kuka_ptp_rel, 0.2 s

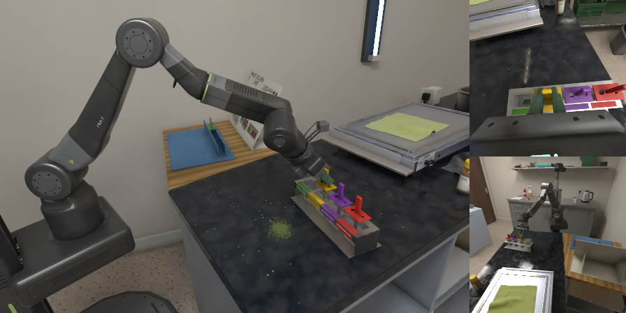R joints 38 51 64 24 29 146, 627 -468 922, 60 -23 -77, -35 -93 0, 15. Torso joints 427. Base. Camera 4 -862 1366, 55 70 -45, 76 -64 -8

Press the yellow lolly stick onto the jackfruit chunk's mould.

PTP_REL {A1 0.11, A2 0.70, A3 0.09, A4 0.72, A5 -0.68, A6 -0.87}
GRIP(0.2)
